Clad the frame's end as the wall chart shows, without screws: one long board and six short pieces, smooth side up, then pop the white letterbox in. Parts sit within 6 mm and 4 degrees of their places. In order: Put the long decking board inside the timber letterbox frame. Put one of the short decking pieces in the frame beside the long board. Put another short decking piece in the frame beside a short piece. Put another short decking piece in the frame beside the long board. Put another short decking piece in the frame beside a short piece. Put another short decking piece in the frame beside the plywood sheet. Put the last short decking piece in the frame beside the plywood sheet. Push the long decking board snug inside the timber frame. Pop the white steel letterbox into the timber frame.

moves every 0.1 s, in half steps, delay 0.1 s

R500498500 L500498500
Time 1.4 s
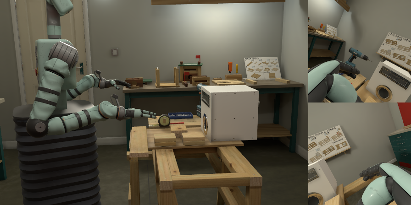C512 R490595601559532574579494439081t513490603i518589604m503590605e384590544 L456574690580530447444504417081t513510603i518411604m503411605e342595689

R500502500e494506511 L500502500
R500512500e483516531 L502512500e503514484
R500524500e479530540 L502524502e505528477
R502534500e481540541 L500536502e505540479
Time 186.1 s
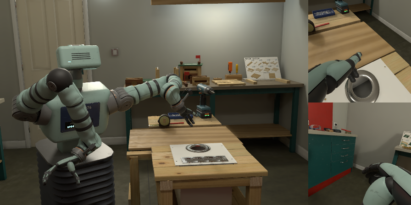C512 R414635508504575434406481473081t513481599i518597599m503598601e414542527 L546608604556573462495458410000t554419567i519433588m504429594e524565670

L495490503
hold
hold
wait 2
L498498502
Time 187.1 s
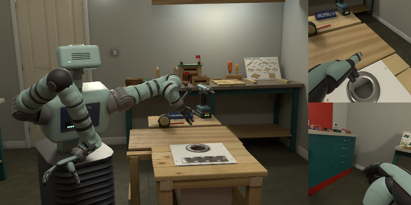C512 R414635508504575434406481473081t513481599i518597599m503598601e414542527 L546607605557574463495458409000t554419567i519433588m504429594e524565670

hold
hold
hold
hold
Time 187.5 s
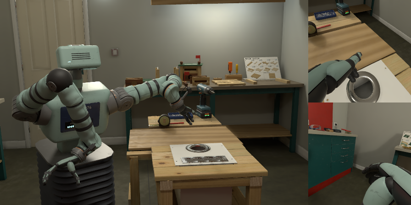C512 R414635508504575434406481473081t513481599i518597599m503598601e414542527 L546607604557574463495458409000t554419567i519433588m504429594e524565670

hold
hold
hold
hold
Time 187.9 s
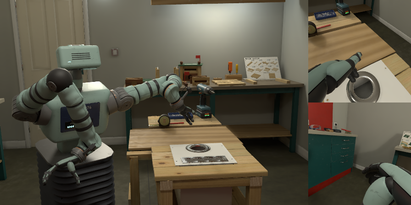C512 R414635508504575434406481473081t513481599i518597599m503598601e414542527 L546607604557574463495458409000t554419567i519433588m504429594e524565670

done
